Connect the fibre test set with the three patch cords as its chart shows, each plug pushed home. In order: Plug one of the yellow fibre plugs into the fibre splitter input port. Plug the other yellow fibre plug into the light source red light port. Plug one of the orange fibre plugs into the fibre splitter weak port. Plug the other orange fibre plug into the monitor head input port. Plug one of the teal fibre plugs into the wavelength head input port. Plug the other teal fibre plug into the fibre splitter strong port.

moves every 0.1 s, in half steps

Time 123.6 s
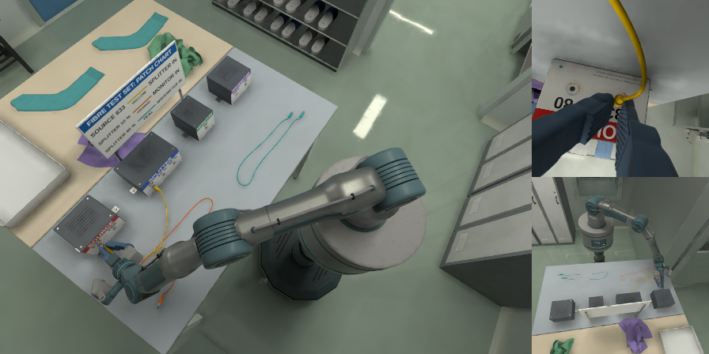C567 R380756282427550546444494417010e488652274

R499470493508484491500
R501480494505490494500
hold
hold
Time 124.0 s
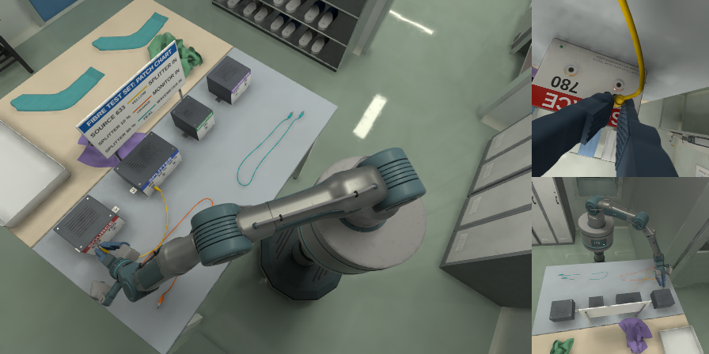C567 R379752281425552542451500413010e488647275

R503496501
hold
hold
hold
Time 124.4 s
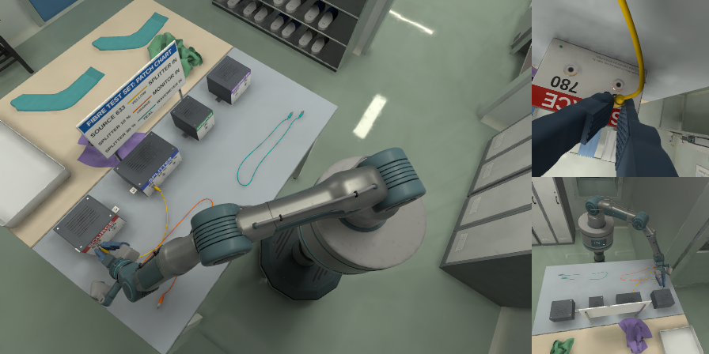C567 R379752281425552542451500413010e488647275

hold
hold
hold
hold
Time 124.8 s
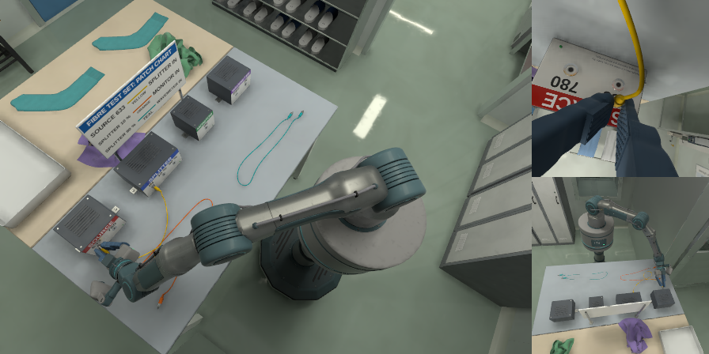C567 R379752281425552542451500413010e488647275

hold
hold
hold
hold
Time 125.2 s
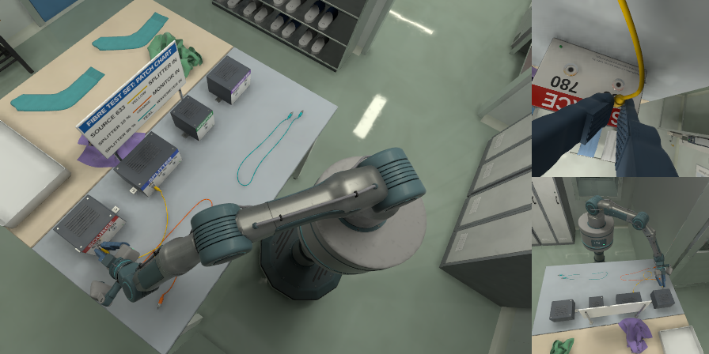C567 R379752281425552542451500413010e488647275

hold
hold
hold
hold
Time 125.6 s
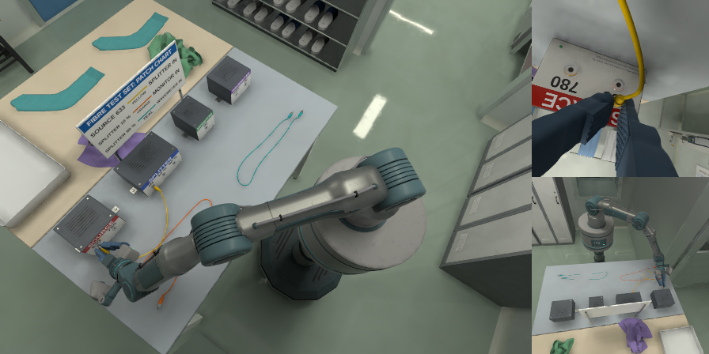C567 R379752281425552542451500413010e488647275

hold
R503498501
R503502501
R501506502
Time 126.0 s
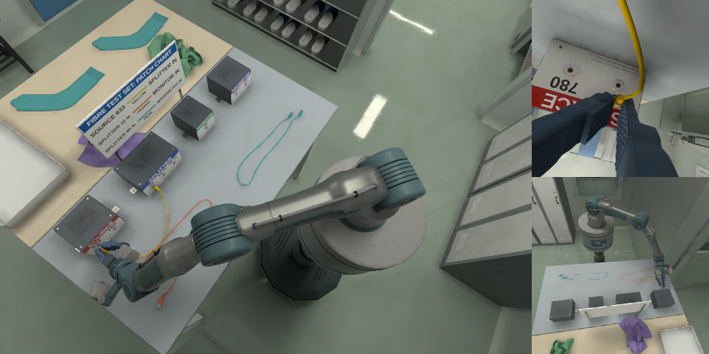C567 R379752281425552542451500413010e488648275

R502508503
R502508503
R501508502
R501508502
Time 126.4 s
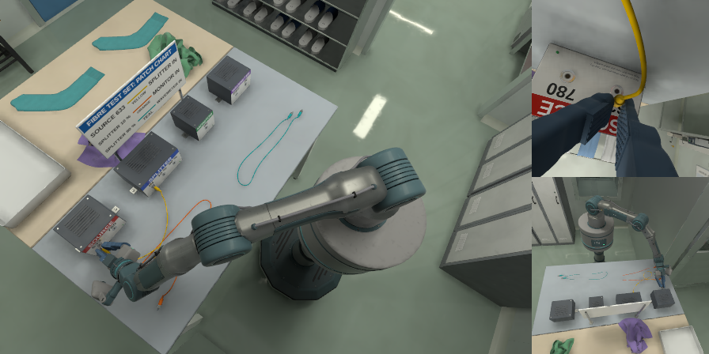C567 R378755281425552542451500413010e488650275

R501508502
R502508503501498502500
R502506503
R500506504
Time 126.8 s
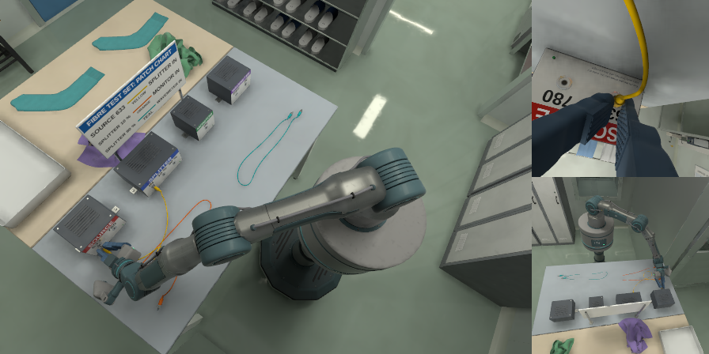C567 R378757281425551542452500412010e488653275

R497504504
R496504505
R494502506
R495500507
